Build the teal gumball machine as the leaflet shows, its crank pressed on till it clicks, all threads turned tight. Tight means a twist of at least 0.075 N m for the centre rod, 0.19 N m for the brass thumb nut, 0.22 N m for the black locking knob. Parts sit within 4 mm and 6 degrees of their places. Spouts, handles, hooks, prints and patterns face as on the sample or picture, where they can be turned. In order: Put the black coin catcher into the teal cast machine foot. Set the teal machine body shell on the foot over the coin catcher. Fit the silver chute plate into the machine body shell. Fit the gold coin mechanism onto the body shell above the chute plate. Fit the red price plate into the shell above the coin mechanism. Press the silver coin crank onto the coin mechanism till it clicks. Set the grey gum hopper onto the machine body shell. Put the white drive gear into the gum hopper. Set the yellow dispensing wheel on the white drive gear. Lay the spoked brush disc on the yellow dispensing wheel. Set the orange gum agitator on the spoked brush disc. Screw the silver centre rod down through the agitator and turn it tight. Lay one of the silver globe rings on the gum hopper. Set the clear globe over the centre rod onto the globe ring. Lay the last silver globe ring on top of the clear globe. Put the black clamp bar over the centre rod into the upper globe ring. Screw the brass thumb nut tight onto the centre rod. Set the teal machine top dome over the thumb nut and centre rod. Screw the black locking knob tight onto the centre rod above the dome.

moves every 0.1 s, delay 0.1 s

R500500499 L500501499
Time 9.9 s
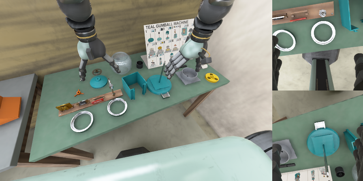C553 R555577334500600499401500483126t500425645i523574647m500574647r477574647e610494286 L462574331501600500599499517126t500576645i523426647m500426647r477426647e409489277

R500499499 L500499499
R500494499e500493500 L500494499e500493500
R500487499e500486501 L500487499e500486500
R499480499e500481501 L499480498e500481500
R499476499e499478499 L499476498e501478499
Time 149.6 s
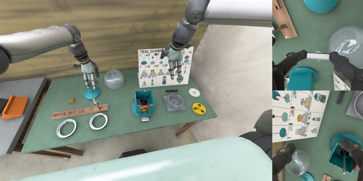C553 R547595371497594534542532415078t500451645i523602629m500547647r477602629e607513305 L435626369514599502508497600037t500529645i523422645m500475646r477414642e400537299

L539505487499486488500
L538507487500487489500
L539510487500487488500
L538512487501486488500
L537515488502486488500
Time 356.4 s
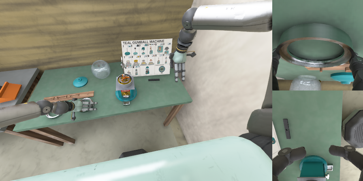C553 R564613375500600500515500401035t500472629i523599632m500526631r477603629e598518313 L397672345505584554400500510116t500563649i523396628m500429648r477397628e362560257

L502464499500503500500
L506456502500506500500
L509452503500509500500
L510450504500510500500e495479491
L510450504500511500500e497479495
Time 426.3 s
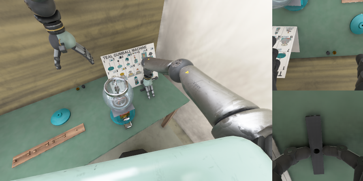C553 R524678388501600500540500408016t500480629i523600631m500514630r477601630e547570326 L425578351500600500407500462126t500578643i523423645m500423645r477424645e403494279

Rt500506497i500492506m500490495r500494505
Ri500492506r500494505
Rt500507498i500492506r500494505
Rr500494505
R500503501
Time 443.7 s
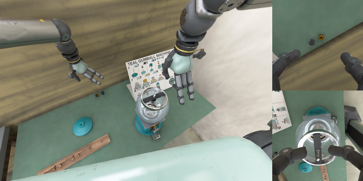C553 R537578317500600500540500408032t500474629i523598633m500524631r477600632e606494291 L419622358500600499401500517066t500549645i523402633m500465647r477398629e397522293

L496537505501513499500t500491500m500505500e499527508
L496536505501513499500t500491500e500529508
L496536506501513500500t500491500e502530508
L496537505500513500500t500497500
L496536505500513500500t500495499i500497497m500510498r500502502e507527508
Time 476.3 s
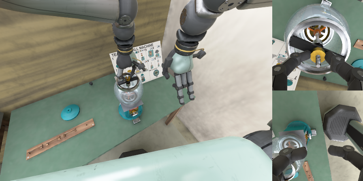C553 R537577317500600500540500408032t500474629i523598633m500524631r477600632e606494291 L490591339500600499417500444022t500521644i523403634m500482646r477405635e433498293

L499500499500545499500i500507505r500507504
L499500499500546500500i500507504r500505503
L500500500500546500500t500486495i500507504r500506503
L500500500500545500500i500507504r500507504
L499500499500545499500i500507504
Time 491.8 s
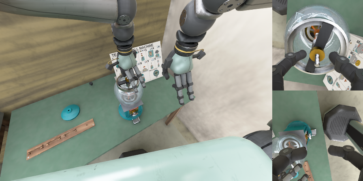C553 R537578317500600500540500408032t500474629i523598633m500524631r477600632e606494291 L489592339500600500438500578039t500529645i523398629m500473646r477398629e431501295

L500501499t500499500m500501500
Lt500495500m500504500
L501501499500501500500
L501500499500502500500m500504500
L500500499500502500500t500496500m500504500
L499500499500504500500t500496500m500504500
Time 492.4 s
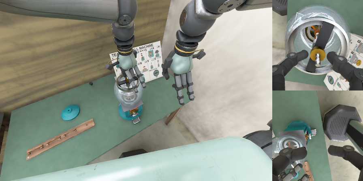C553 R537578317500600500540500408032t500474629i523598633m500524631r477600632e606494291 L490592339500600500439501579030t500525645i523398629m500477646r477398629e432501295

L499501499500507500500t500496500m500504500
L500501499500512500500t500496500m500504500
L500500499500518500500t500496500m500504500
L500500499500529500500t500498499m500504499
L499501498500539499500t500493497i500503503m500513495r500504503
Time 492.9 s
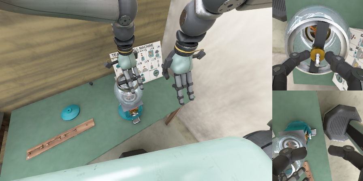C553 R537578317500600500540500408032t500474629i523598633m500524631r477600632e606494291 L490592340500600499461501592024t500521645i523398629m500480647r477398629e433499294

L499501498500543499500t500487495i500506505m500521491r500506505
L499500499500545500500t500486495i500506505m500522491r500506505
L499500499500545500500t500485495i500506505r500506505
L499500499500543499500t500486495i500506505r500506505
L499501499500544499500i500507505r500507505
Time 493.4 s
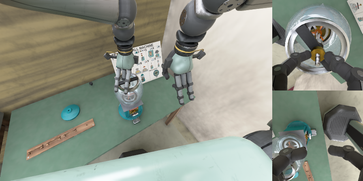C553 R537578317500600500540500408032t500474629i523598633m500524631r477600632e606494291 L489592339500600499541500591021t500520644i523404635m500482646r477405635e435494291

L499500499500545500500i500507505r500507504
L499500499500544500500i500507504r500507504
L499501499500533500500i500507504r500507504
L499501499500523500500i500506503r500507504
L499500499500517500500i500506503r500507504
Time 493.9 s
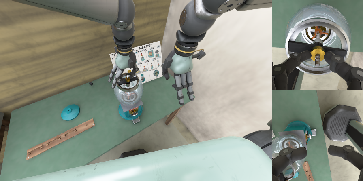C553 R537578317500600500540500408032t500474629i523598633m500524631r477600632e606494291 L490592339500600499591500540021t500520644i523414641m500482646r477415641e438490288

L499501499500496500500i500505503
Li500505502r500504502
hold
hold
hold
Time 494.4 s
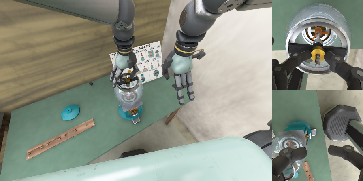C553 R537578317500600500540500408032t500474629i523598633m500524631r477600632e606495291 L490592339500600499591500541021t500520644i523422645m500482646r477421645e438491288

L499500499500502500500t500483494m500525489
L499500499500503500500t500477490m500533483
L499501499500505500500t500476489m500534481
L499501499500507500500m500535481
L499501499500509500500t500476489
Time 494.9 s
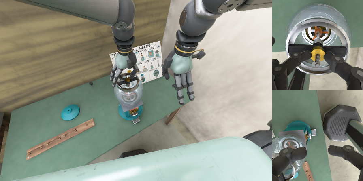C553 R537578317500600500540500408032t500474629i523598633m500524631r477600632e606495291 L489592339500600499594500534020t500520644i523422645m500482646r477422645e438490288

L499501499500512500500
L499501499500513500500
L499501499500513500500
L499501499500510500500
L499501499500507500500
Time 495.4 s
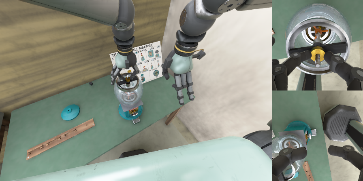C553 R537578317500600500540500408032t500474629i523598633m500524631r477600632e606495291 L489592340500600499599500514020t500520644i523422645m500482646r477422645e439489287

L499501499500505500500
L499501499500505500500
L499501499500505500500
L499501499500504500500
L499501499500503500500
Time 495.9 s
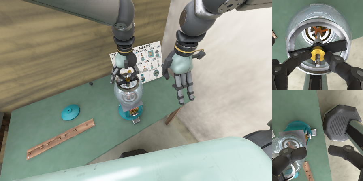C553 R537578317500600500540500408032t500474629i523598633m500524631r477600632e606495291 L490592340500600499600500507020t500520644i523422645m500482646r477422645e440489287

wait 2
Lt500481492i500501500m500527487
Lt500494498i500501500m500510497
Lt500501500i500499500m500500501
Li500499500m500499500
hold
Lt500500499m500499499
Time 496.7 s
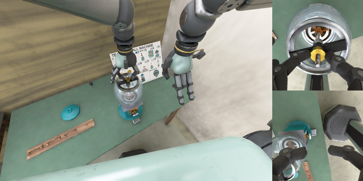C553 R537578317500600500540500408032t500474629i523598633m500524631r477600632e606494291 L489592340500600499600500505024t500522645i523421645m500480647r477422645e440489286

Lt500502500m500498500
Lt500507500i500492496m500493500r500492496
Lt500510500i500486492m500491500r500486492
L500500498i500486492m500493500r500482488
Lt500504500i500487491r500484489
Li500489492m500499500r500488491
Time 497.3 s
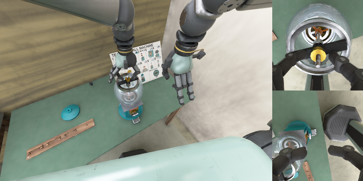C553 R537578317500600500540500408032t500474629i523598633m500524631r477600632e606494291 L490592339500600499600500505041t500531644i523409638m500472646r477408637e440489286

Lt500499500i500491493
L499498499r500497497
L500494499i500497497
L500489499r500499499
L500485499i500499499
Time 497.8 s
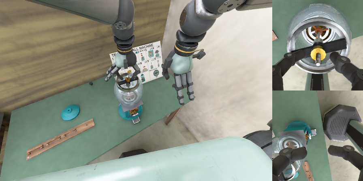C553 R537578317500600500540500408032t500474629i523598633m500524631r477600632e606494291 L490590339500600499600500505042t500531644i523399630m500471646r477398630e440488285

L499480499
L499476499
L500479498
L500485498
L500492499
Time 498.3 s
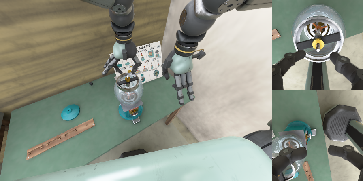C553 R537578317500600500540500408032t500474629i523598633m500524631r477600632e606495291 L490579339500600499600500505041t500531644i523398629m500471646r477398629e441483281

hold
L499501499
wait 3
Lt500504501m500496501
Lt500522503m500477503
Lt500549496m500458499
